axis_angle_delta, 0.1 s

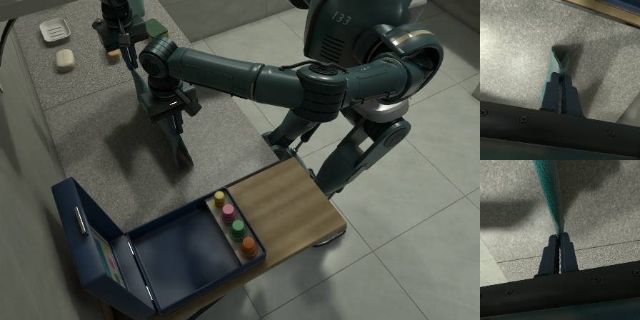R 598 -158 159, 1 0 -100, 99 16 1, 5. L 555 106 159, 0 0 -100, 99 16 0, 6. Base. Camera 632 701 837, -22 -54 -81, -93 38 0

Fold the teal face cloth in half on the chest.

right position: 0.0 0.0 1.5; rotation: -0.60 -0.80 -0.09 0.3; gripper: 0.4
left position: -0.1 0.0 1.5; rotation: 0.64 -0.76 -0.10 0.6; gripper: 0.7
base: 0.0 0.0 0.0
